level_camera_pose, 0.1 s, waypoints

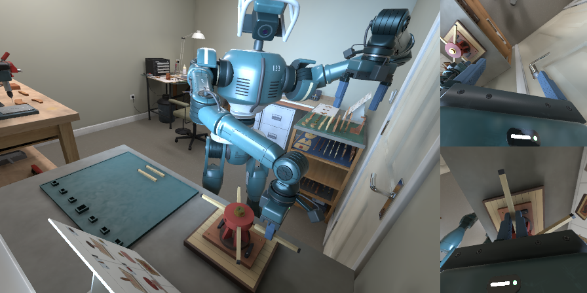R 181 439 378, 0 100 0, -57 0 -82, 9. L 418 127 595, 0 100 0, 99 0 11, 110. Base. Camera 575, 5 46 89, 99 -10 0
R545610344500600500443500418009 L604532399500600500599500511110 B500500500

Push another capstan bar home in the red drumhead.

R544609346500600500443500418009 L605532399
